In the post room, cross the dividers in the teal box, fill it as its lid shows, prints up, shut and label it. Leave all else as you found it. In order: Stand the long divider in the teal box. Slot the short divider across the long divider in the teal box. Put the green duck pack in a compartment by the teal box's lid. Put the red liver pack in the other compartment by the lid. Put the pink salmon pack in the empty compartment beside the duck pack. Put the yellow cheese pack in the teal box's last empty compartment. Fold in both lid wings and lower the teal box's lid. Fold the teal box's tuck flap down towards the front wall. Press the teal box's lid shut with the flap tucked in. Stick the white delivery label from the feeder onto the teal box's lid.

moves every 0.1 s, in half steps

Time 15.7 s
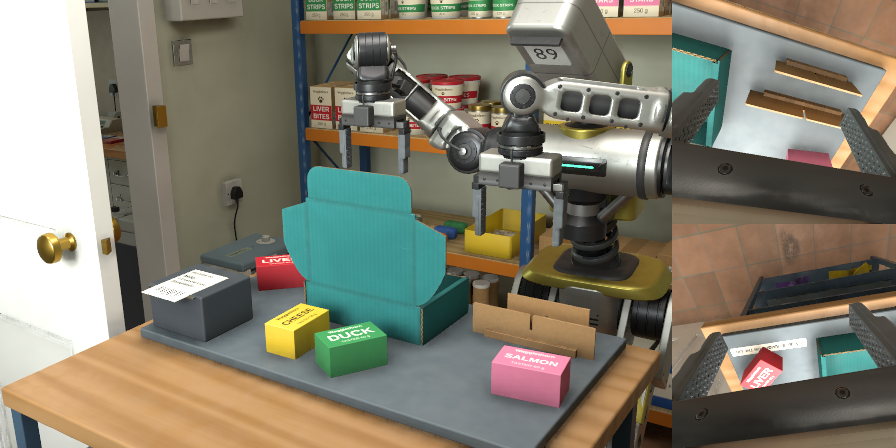C516 R514580611500600500584500445110e517537682 L564592534500600500584500446110e635548525

hold
R500496500 L500496500
R500488500e500488500 L500488500e500488500
R500476500e500474500 L500474500e500474500
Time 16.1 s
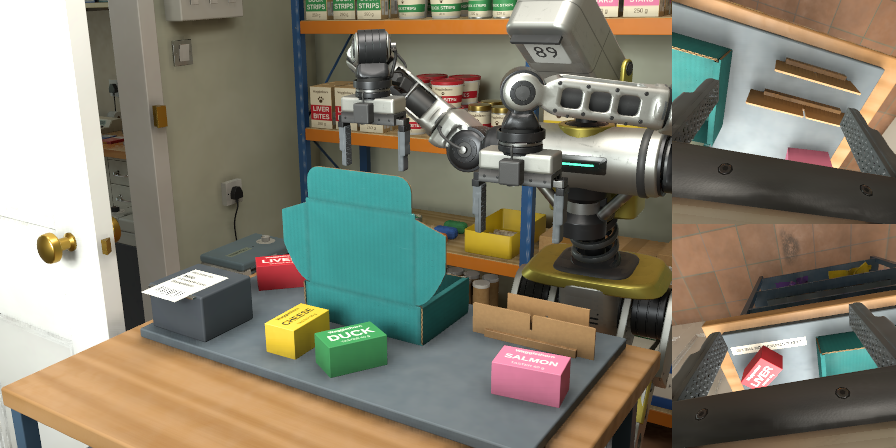C516 R514578611500600500584500445110e517536682 L564590534500600500584500446110e635547525

R500464500e500462500 L500464500e500462500
R500454500e502458499 L500454500e500458500
R500450500e502456499 L500450500e498456501
R500452500e502456499 L500452500e498456501
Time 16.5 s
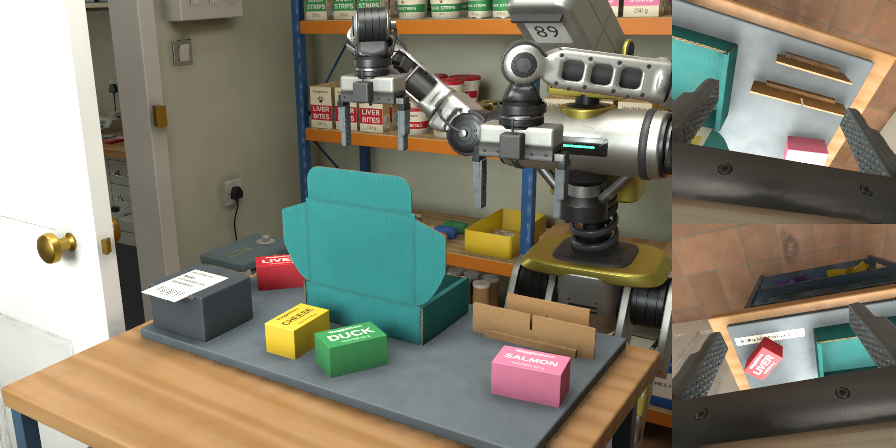C516 R514568611500600500584500445110e517527682 L564579534500600500584500446110e635539525

R500456500e500458500 L500458500e500458500
R500460500e500458500 L500460500e500458500
R500460500e500458500 L500460500e500458500
R500458500e500458500 L500458500e500458500
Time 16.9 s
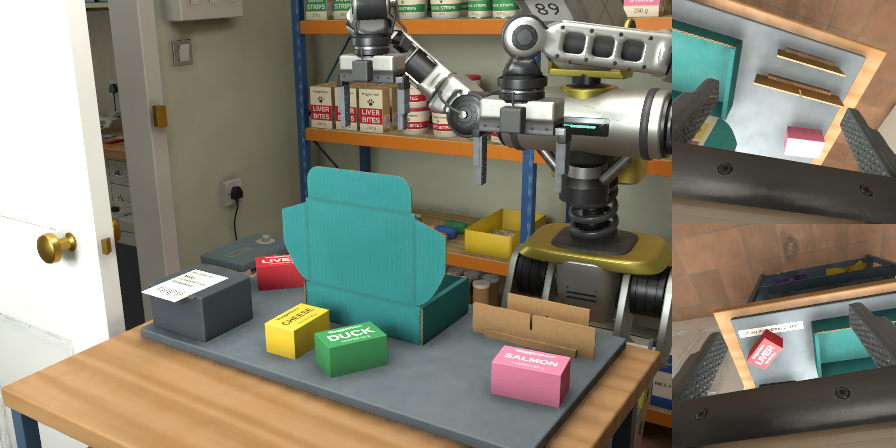C516 R514559611500600500584500445110e517518682 L564570534500600500584500446110e635529525

R500458500e500458500 L500458500e500458500
R500460500e500458500 L500458500e500458500
R500458500e500458500 L500458500e500458500
R500460500e500460500 L500460500e500460500
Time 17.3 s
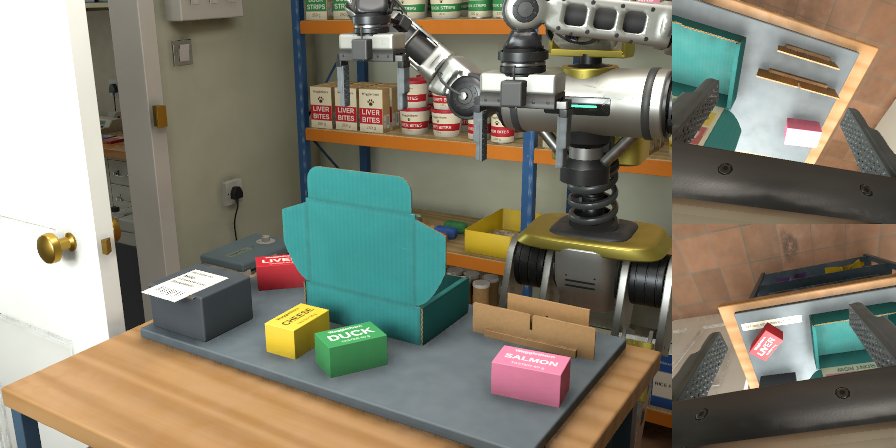C516 R514551611500600500584500445110e517509682 L564562534500600500584500446110e635520525

R500462500e500462500 L500462500e500460500
R500462500e500462500 L500462500e500462500
R500462500e500462500 L500462500e500462500
R500466500e498464501 L500466500e502464499
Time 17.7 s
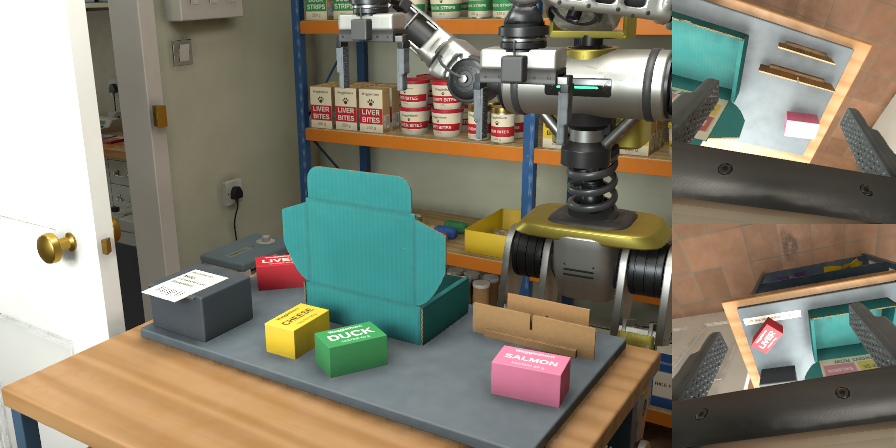C516 R515542611500600500584500445110e517501682 L564553534500600500584500446110e635512525

R500476500e496466501 L500476500e502466496
R500488500 L500488500
hold
hold
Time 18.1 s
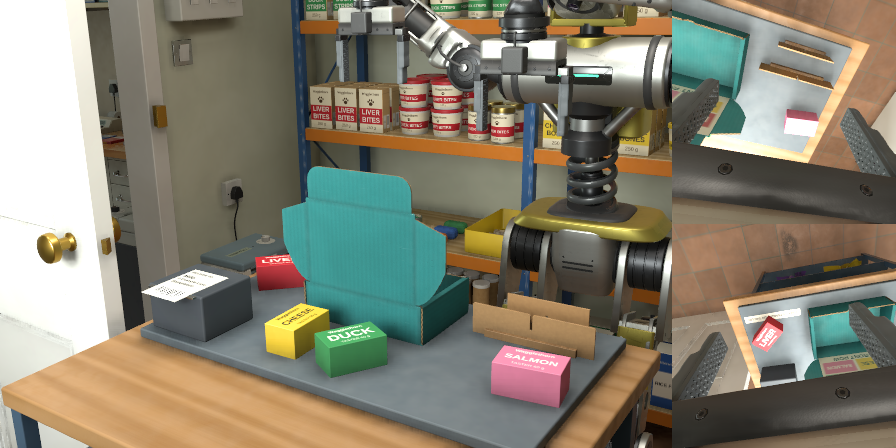C516 R515540611500600500584500445110e516496682 L564551534500600500584500446110e635508525

hold
L500498500
R500498500
B500500494
B500500479
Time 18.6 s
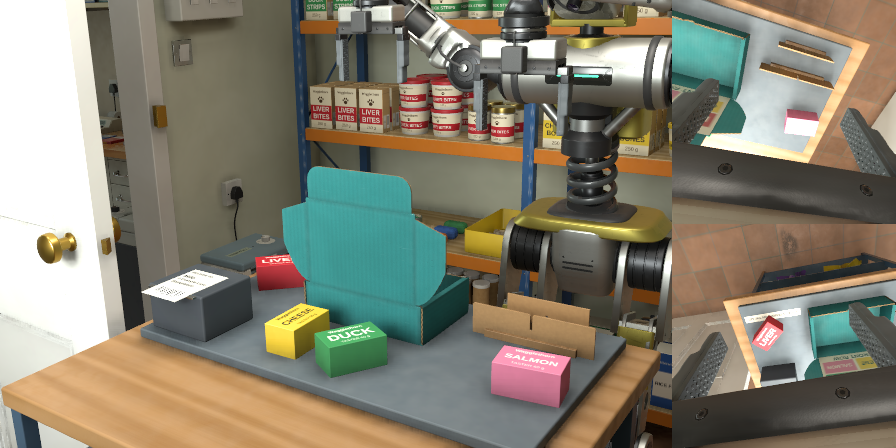C516 R514539611500600500583500445110e517496682 L564551535500600500584500445110e634508525

B500500461
R498500504 L497500503 B500500446
B500500439
B500500438
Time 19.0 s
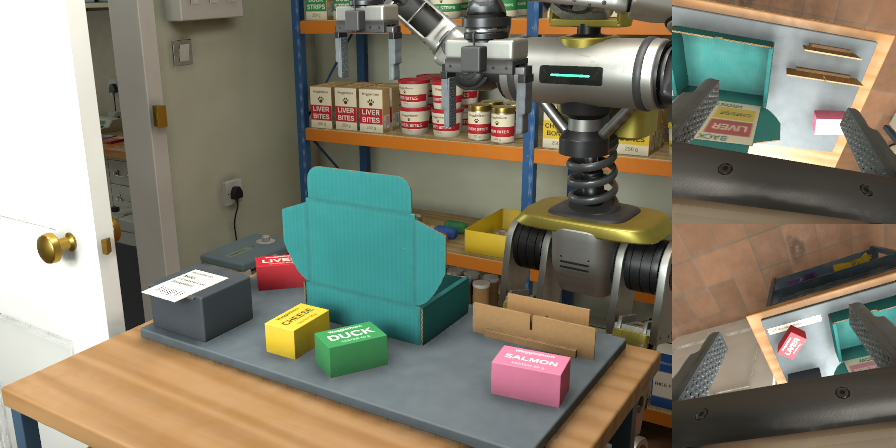C516 R513539627500600500575500433110e526497697 L551551544500600500575500434110e619508524

B500500443
B500500455
B500500472
B502500490
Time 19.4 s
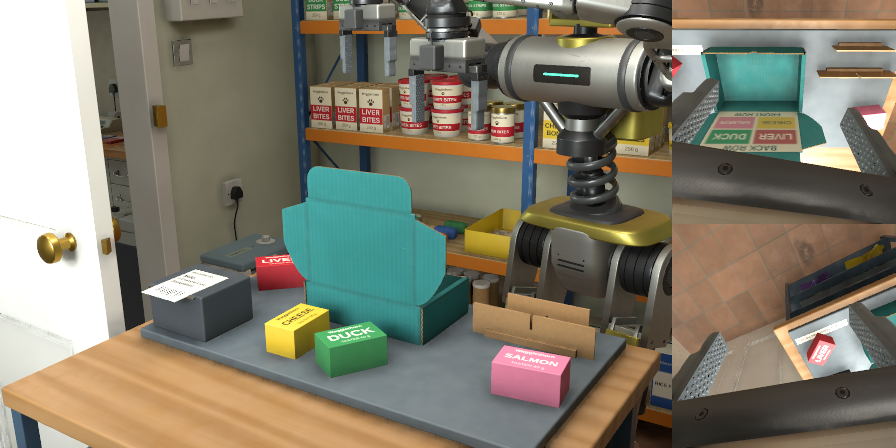C516 R514539642500600500565500424110e536497710 L540551555500600500565500424110e605508525

R500500497 L503498497 B511500503
R499500496 B526500509
L496502495 B542500512
B552501514
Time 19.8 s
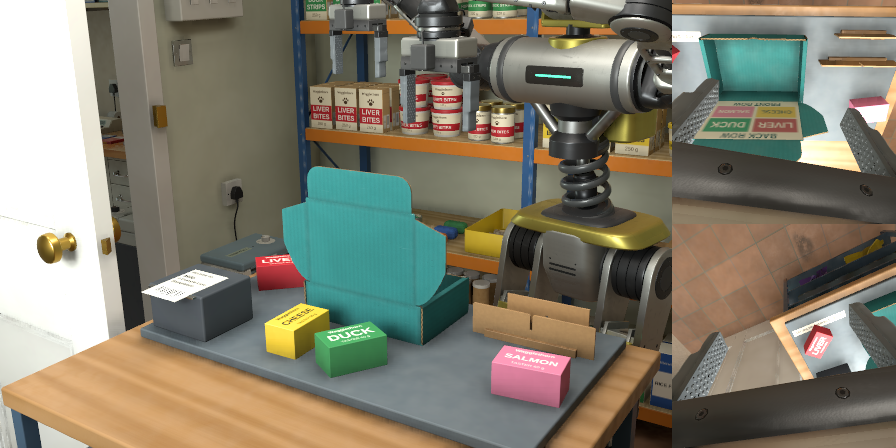C516 R507539634500600500566500425110e527496701 L534550547500600500566500425110e599507518

B554501515
B550501514
B540500511
B526500507
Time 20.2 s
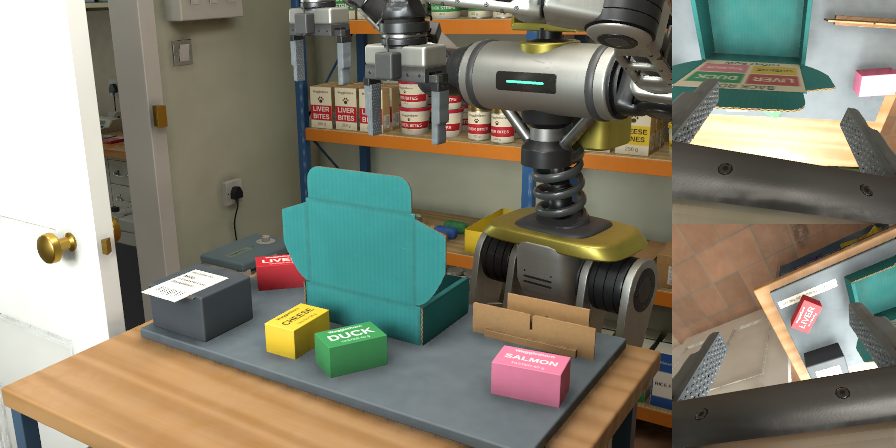C516 R490539614500600501569500428110e508496683 L521551528500600500569500428110e588508503

L503498503 B510500503
hold
hold
hold
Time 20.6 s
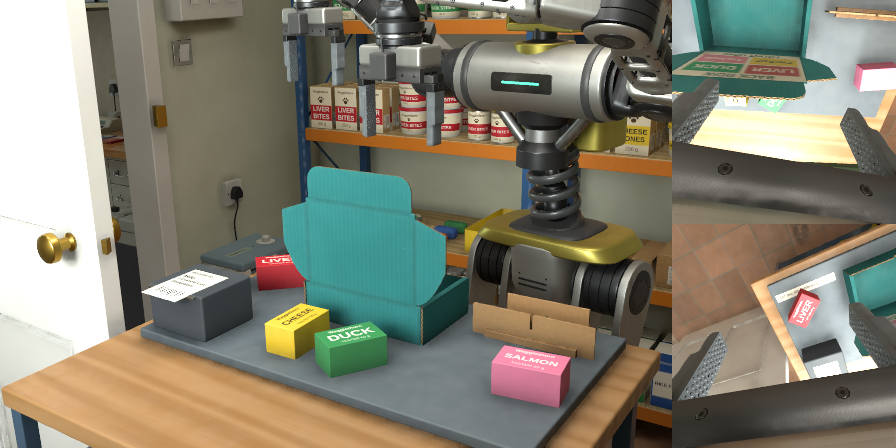C516 R488539612500600500570500428110e506496681 L520550526500600500570500428110e587508501

hold
hold
hold
hold
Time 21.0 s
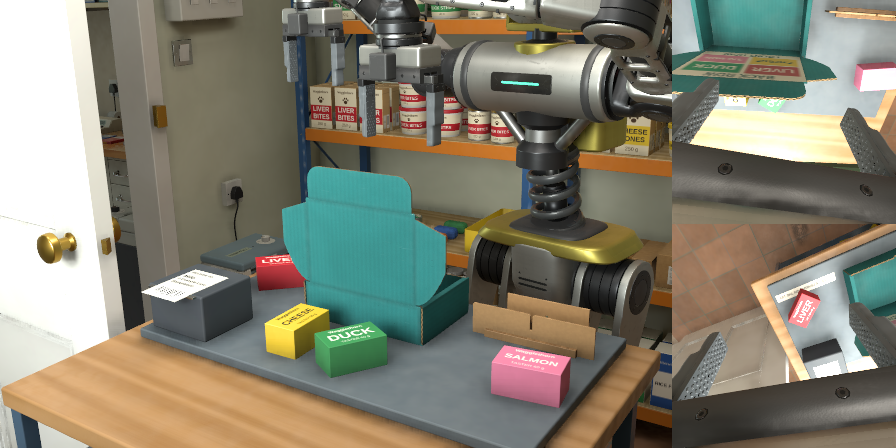C516 R488539612500600500570500428110e506496681 L520551526500600500570500428110e587508501

R504502489496502495500
R513508470487504485500
R525512441477510470500
R534508414468518457500e474506480
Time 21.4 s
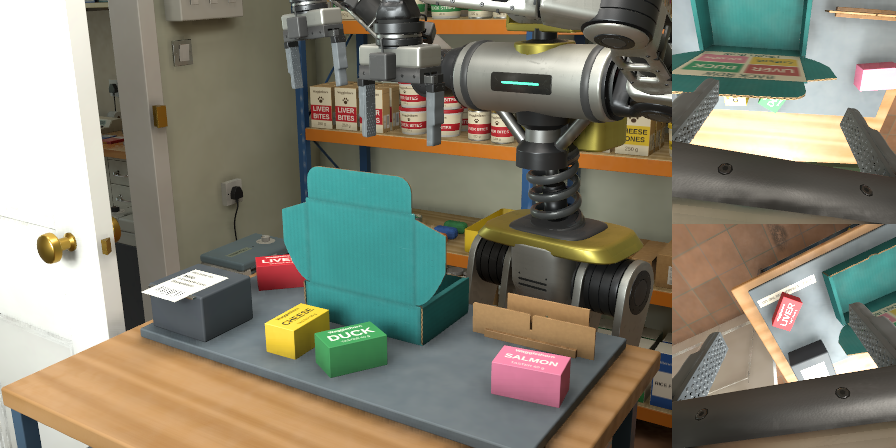C516 R491541605511599491566486426110e503497679 L520551526500600500570500428110e587508501

R537498393460526445500e472510477
R531484380453536434500e465518475
R516470375455546427500e461524476
R491460377458554425500e462528478
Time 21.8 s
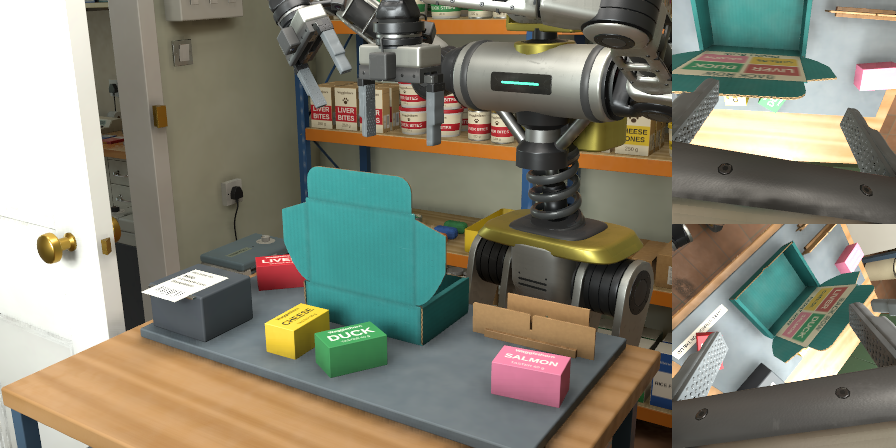C516 R497538581545577455529440426110e496500674 L520550526500600500570500428110e587507501

R465456387464558428500e466530479
R444462405472558434500e471530482
R435472429480552443500e477528488
R442482452486540457500e483522493
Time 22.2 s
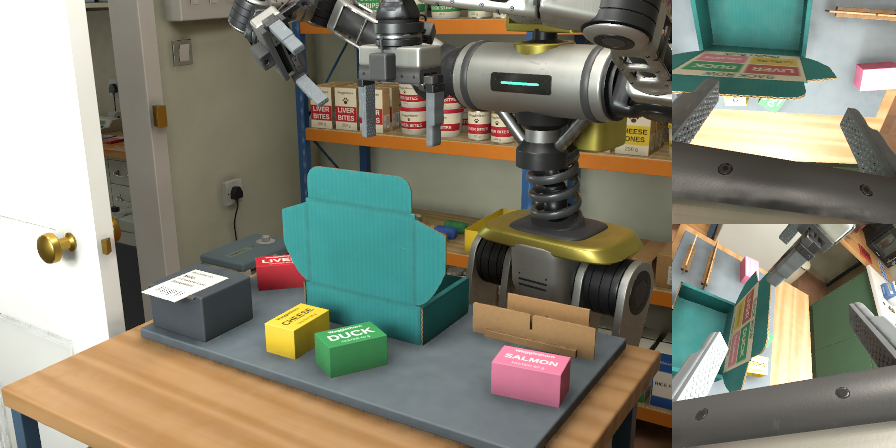C516 R487531561548540422468426441110e490506669 L520551526500600500570500428110e587508501

R459490472490526474500
R481496487496512490500
hold
R500500500
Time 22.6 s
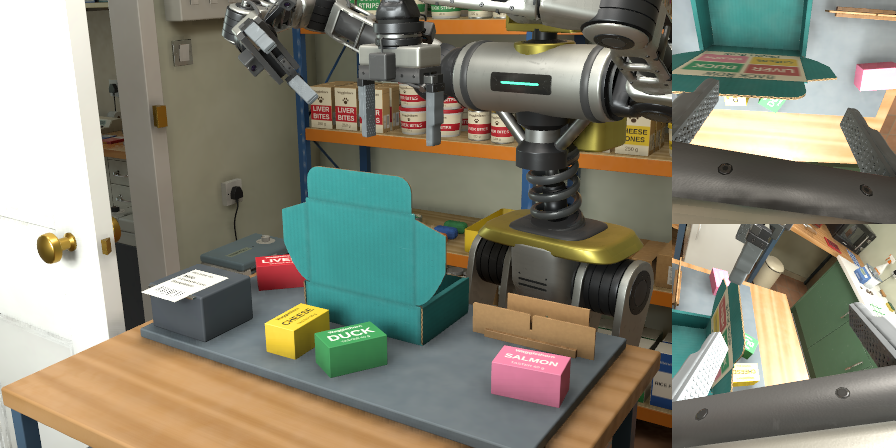C516 R482529557543532416452428449110e489507669 L520551526500600500570500428110e587508501

R501502502500500500500
R498502501500500500460 L500502500500500500460
R488508508505506506460 L514514498500492500460
R473518518513512512460 L530530495500480500461
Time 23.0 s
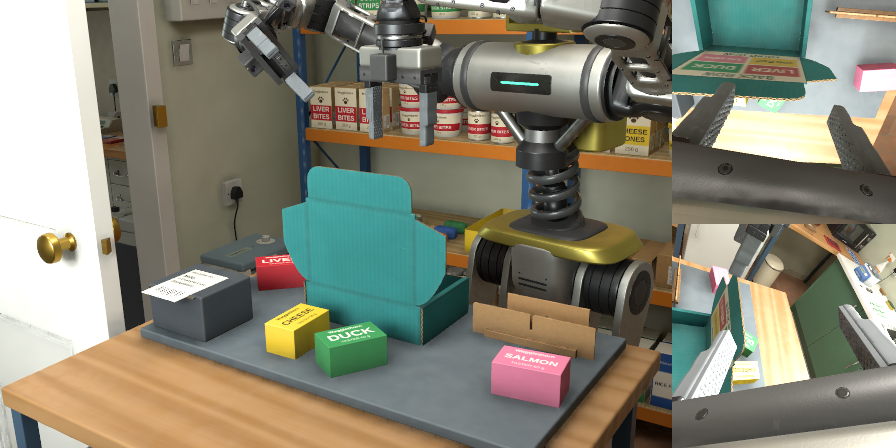C516 R480530558541534415453428449078e489507669 L521552526500600500571500430070e588508501

R456526541520522520460 L557548493500458500500
R435532565526530527461 L583560492500438500500
R426526588526536527500e556472552 L599570488500422500500
R429520604524536524500e567470556 L602574483500414500500
